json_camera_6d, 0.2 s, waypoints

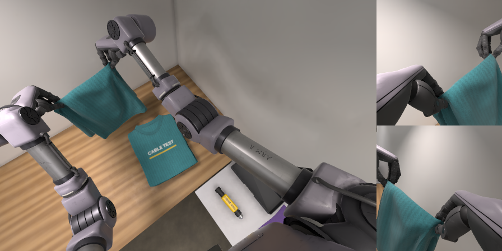R -303 -229 625, -33 48 81, -87 -48 -8, 3, tips 9 37 123, 21 52 126, 5 57 126, -11 47 122, -28 48 109. L -453 -81 568, 13 2 99, 48 87 -8, 2, tips 18 -33 125, 21 -51 126, 5 -49 126, -11 -45 121, -28 -48 110. Base. Camera 1736, 0 -36 -93
{"right": {"position": [-0.303, -0.229, 0.625], "rotation": [-0.354, 0.735, -0.578, -0.874, -0.481, -0.076], "gripper": 0.003, "thumb": [0.009, 0.037, 0.123], "index": [0.021, 0.052, 0.126], "middle": [0.005, 0.057, 0.126], "ring": [-0.011, 0.047, 0.122], "little": [-0.028, 0.048, 0.109]}, "left": {"position": [-0.453, -0.081, 0.568], "rotation": [0.867, -0.487, -0.102, 0.481, 0.873, -0.080], "gripper": 0.002, "thumb": [0.018, -0.033, 0.125], "index": [0.021, -0.051, 0.126], "middle": [0.005, -0.049, 0.126], "ring": [-0.011, -0.045, 0.121], "little": [-0.028, -0.048, 0.110]}, "base": [0.000, 0.000, 0.000]}

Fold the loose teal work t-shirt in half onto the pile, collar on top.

{"right": {"position": [-0.303, -0.229, 0.624], "rotation": [-0.354, 0.735, -0.578, -0.874, -0.481, -0.076], "gripper": 0.000, "thumb": [0.021, 0.074, 0.104], "index": [0.019, 0.027, 0.114], "middle": [0.005, 0.045, 0.119], "ring": [-0.011, 0.047, 0.122], "little": [-0.029, 0.049, 0.109]}, "left": {"position": [-0.453, -0.081, 0.568], "rotation": [0.868, -0.486, -0.102, 0.480, 0.874, -0.080], "gripper": 0.000, "thumb": [0.020, -0.074, 0.105], "index": [0.019, -0.027, 0.113], "middle": [0.005, -0.037, 0.119], "ring": [-0.010, -0.042, 0.119], "little": [-0.029, -0.049, 0.110]}, "base": [0.000, 0.000, 0.000]}
